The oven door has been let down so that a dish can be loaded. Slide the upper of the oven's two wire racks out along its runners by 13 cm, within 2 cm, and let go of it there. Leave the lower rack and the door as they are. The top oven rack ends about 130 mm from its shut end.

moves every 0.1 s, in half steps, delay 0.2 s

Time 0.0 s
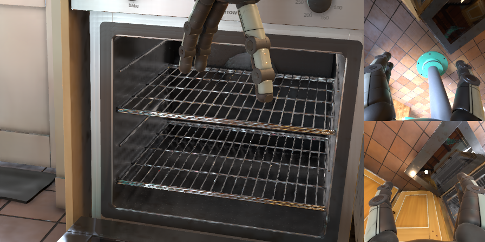C518 R515543428500600500449500586126t500425646i512574647m488574647e474427415 L424526517500600500551500414126t500575645i512426647m488426647e402399502

hold
R496502511504502499500t500506500i500494500m500494500
R489506530508508501500t500512500i500489500m500489500
R481512555516514501500i500489500m500489500
R473518577525520502500t500510499i500490499m500490499
R468524591529522502500t500507500i500489500m500489500
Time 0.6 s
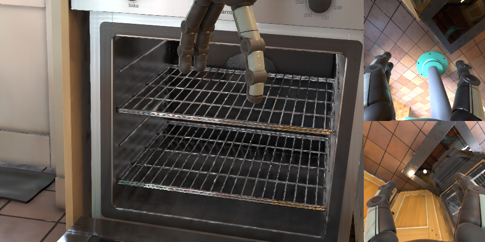C518 R514544433500600504452496588115t500433646i512565647m488565647e474428415 L424526518500600500551500414126t500575645i512426647m488426647e402399502

R469526595529522502500t500506500i500489500m500489500
R472528594531524502500t500505500i500488500m500488500
R472530594531524502500t500506500i500489500m500489500
R475532595531524502500t500507500i500489500m500489500
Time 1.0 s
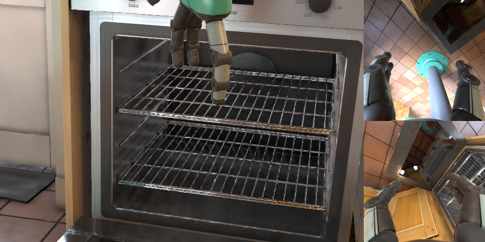C518 R508549452500597523466479592094t500442646i512553647m488553647e473431417 L424526518500600500551500414126t500575645i512426647m488426647e402399502

R479532596531522502500t500508500i500495500m500495500
R482536595531522502500t500509500i500495500m500495500
R484538596529524502500t500509500i500496500m500496500
R488540595529524502500t500509500e484572522
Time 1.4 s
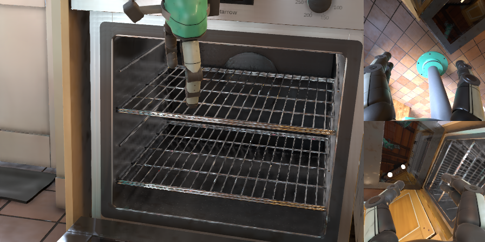C518 R504555472504590543482458589075t500450646i512542647m488542647e473439419 L424526518500600500551500414126t500575645i512426647m488426647e402399502

R492542597531524502500t500504499i500494499m500494499e479578531
R497544592532524500500t500501500i500499500m500499500e472584537
R500550591530524500500t500503500i500498500m500498500e463592546
R504550591530526500500t500502500i500501500m500501500e458594560
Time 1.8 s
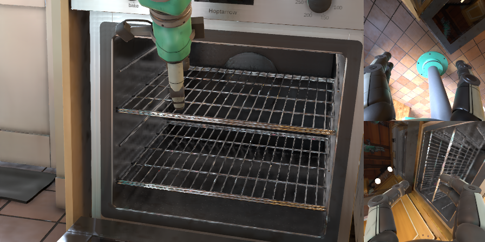C518 R502563492511580559497441580061t500459645i512537646m488537646e470453424 L424526518500600500551500414126t500575645i512426647m488426647e402399502

R511550591530526500500e452598570
R516552588532524500500e450604578
R520552588530524500500e453608581
R522546577528522499500e454600571
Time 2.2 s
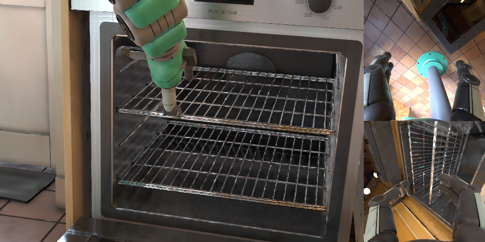C518 R503573511520567571511426566060t500461645i512538646m488538646e463471437 L424526518500600500551500414126t500575645i512426647m488426647e402399502

R519538560522518499500e454588558
R512522538515512499500e464562536
Re480530516
hold
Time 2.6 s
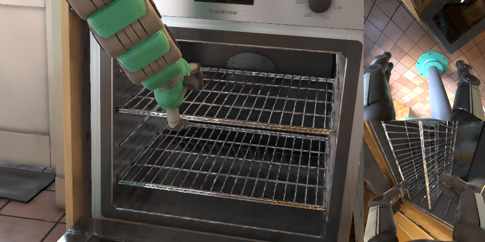C518 R507582525530555578520417551060t500461645i512538646m488538646e455490451 L424526518500600500551500414126t500575645i512426647m488426647e402399502

hold
R499500502501500498500
hold
R503502503t500503500i500497500m500497500
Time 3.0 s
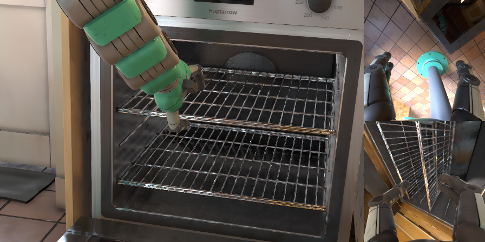C518 R508582526531553578520415549060t500461645i512538646m488538646e453494453 L424526518500600500551500414126t500575645i512426647m488426647e402399502

R507508515t500509500i500491500m500491500
R514518532t500504500i500497500m500497500
R520530553t500512498i500491499m500491499
R526542566t500503500i500497500m500497500
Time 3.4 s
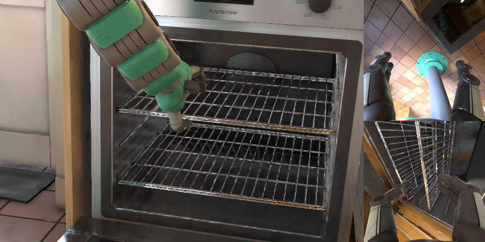C518 R509583529532553579520415549051t500465645i512534646m488534646e452495454 L424526518500600500551500414126t500575645i512426647m488426647e402399502

R529544574t500505499i500496499m500496499
R526546571t500513497i500489498m500489498
R520536558t500502500i500498500m500498500e525562513
R514528539t500508499i500494500m500494500e527544501
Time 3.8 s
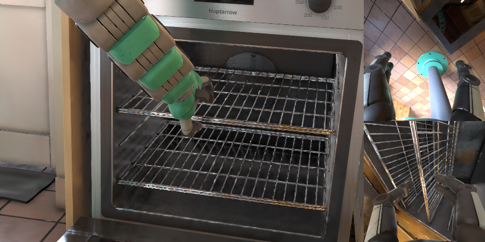C518 R514591542531554579520416550041t500471645i512529646m488529646e454507462 L424526518500600500551500414126t500575645i512426647m488426647e402399502

R508512520t500492502i500504501m500504501
Rt500494502i500503501m500503501
hold
R500500500t500503501i500497501m500497501 L500500500
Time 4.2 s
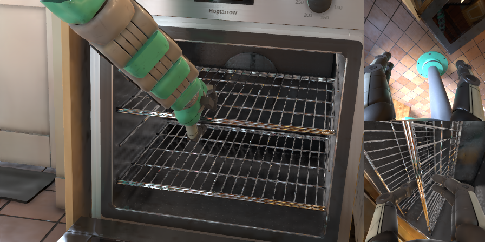C518 R517595549532553579520415549032t500476644i512525646m488525646e458517463 L424526518500600500551500414126t500575645i512426647m488426647e402399502

Rt500505500
Rt500506500i500495500m500495500 L500500500
R500502500t500506500i500494500m500494500
Rt500506500i500494500m500494500
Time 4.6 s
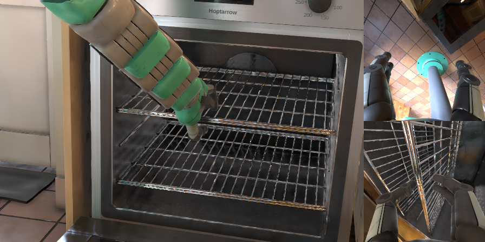C518 R517595549532553579520415549032t500475646i512524647m488524647e459517463 L424526518500600500551500414126t500575645i512426647m488426647e402399502

Rt500506500i500495500m500495500
Rt500506500i500494500m500494500
Rt500506500i500499500m500497500
Rt500506500m500499500
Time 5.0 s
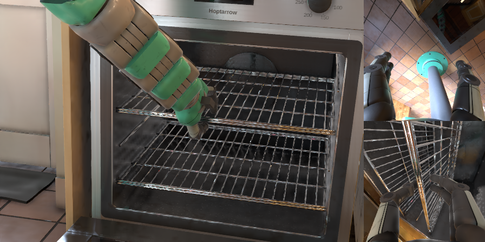C518 R517596549532553579520415549020t500482646i512519647m488519647e459517463 L424526518500600500551500414126t500575645i512426647m488426647e402399502

Rt500505498i500494498m500494498
R500500500t500513493i500486495m500486495
Rt500521488i500479491m500479491
Rt500523487i500479491m500478491
hold
Rm500480492
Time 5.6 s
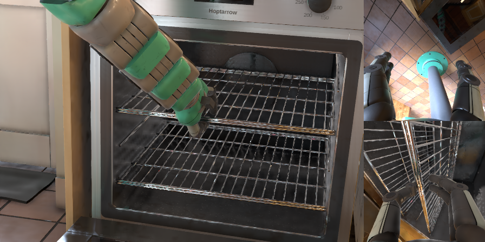C518 R517595549532553579520415549012t500487645i512516646m488516647e458517463 L424526518500600500551500414126t500575645i512426647m488426647e402399502

hold
hold
hold
R498500495
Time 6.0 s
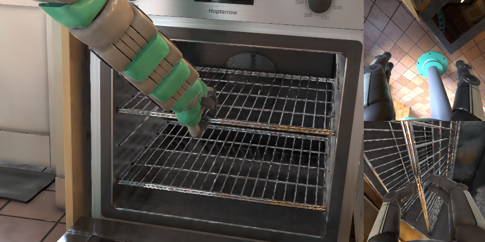C518 R517595550532551580519414548011t500488644i512516646m488516646e458518463 L424526518500600500551500414126t500575645i512426647m488426647e402399502

R495500483
R492500470
R487500453
R483500439
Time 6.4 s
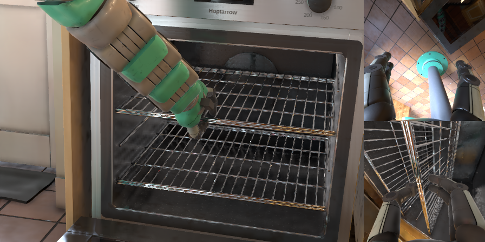C518 R517596548532551580519414548011t500488644i512516646m488516646e457518463 L424526518500600500551500414126t500575645i512426647m488426647e402399502

R481500421
R477500409
R478500412e506456458
R481500428
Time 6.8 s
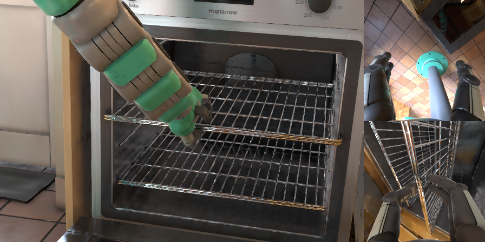C518 R513595534532551580519414547011t500487645i512515646m488516646e455513459 L424526518500600500551500414126t500575645i512426647m488426647e402399502

R485500446
R490500463 L500500500
R492500480
hold
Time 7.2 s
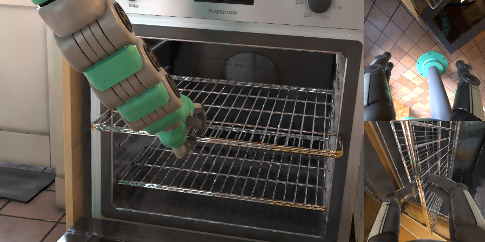C518 R510595519532551580519414547011t500487645i512515646m488515646e454508451 L424526518500600500551500414126t500575645i512426647m488426647e402399502

hold
hold
R500500500500500500500
hold
hold
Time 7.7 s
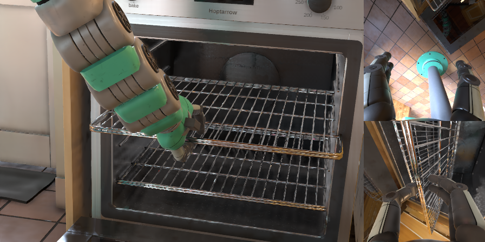C518 R509595518532551580519414547011t500487645i512515646m488516646e454507449 L424526518500600500551500414126t500575645i512426647m488426647e402399502

hold
Rt500514494i500488496m500488496
Rt500502499i500498499m500498499
Rt500499500i500501500m500501500
Rt500499500i500502500m500502500
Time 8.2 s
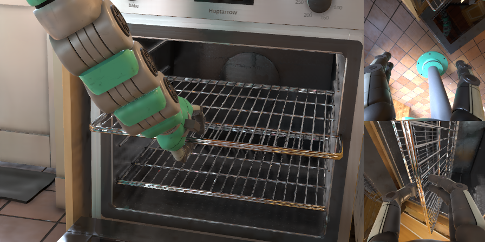C518 R509595518533550580519413546011t500487645i512515646m488515646e454508449 L424526518500600500551500414126t500575645i512426647m488426647e402399502

Rt500499500i500502500m500502500
Rt500498500i500502500m500502500
Rt500491500i500508500m500508500
Rt500485500i500511500m500511500
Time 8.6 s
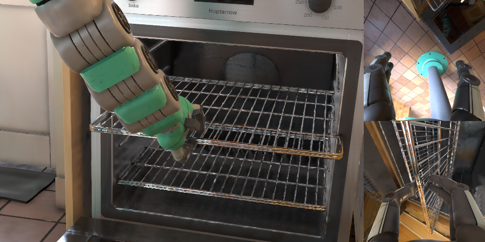C518 R509595518532551580519414547016t500484645i512518646m488518646e454507449 L424526518500600500551500414126t500575645i512426647m488426647e402399502

Rt500488500i500509500m500509500
Rm500505500
Rt500499500
hold
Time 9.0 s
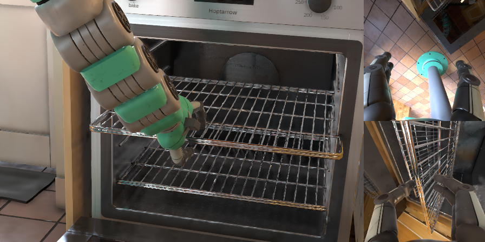C518 R509595518532551580519414547039t500471645i512527646m488527647e454507450 L424526518500600500551500414126t500575645i512426647m488426647e402399502

R498496493497500501500t500495500i500505500m500505500
R491486478t500489500i500510500m500511500
R484474461497500501500t500488500i500511500m500511500
R475458443t500492500
R471450431
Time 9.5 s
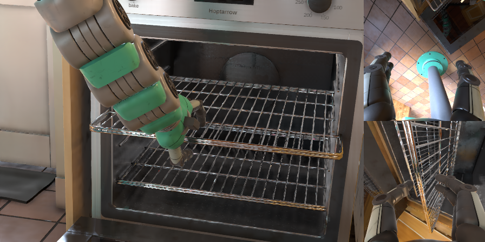C518 R509594516532552579520415548048t500467645i512532646m488532647e455504448 L424526518500600500551500414126t500575645i512426647m488426647e402399502

R471450426
R472454433
R475462443
R484470456
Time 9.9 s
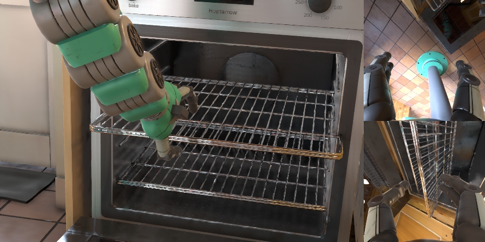C518 R503585502533553578520415549063t500459645i512539646m488539647e455492434 L424526518500600500551500414126t500575645i512426647m488426647e402399502

R491480476
R498492489
hold
L500500500
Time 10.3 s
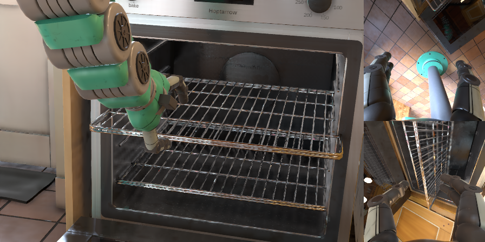C518 R499579493533553578520415549063t500459645i512539646m488539647e459485419 L424526518500600500551500414126t500575645i512426647m488426647e402399502

hold
hold
hold
hold
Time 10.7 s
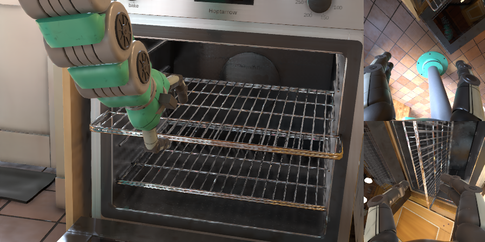C518 R499579493532553579520415549063t500459645i512539646m488539647e460484418 L424526518500600500551500414126t500575645i512426647m488426647e402399502

hold
hold
hold
hold
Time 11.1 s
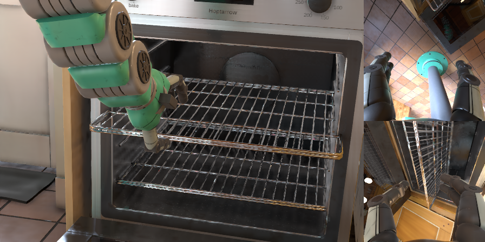C518 R499579493532553579520415549063t500459645i512539646m488539647e460484418 L424526518500600500551500414126t500575645i512426647m488426647e402399502

hold
hold
hold
hold
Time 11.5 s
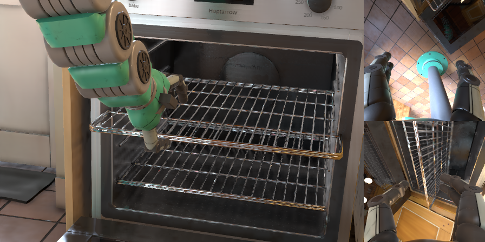C518 R499579493532553579520415549063t500459645i512539646m488539647e460484418 L424526518500600500551500414126t500575645i512426647m488426647e402399502

done
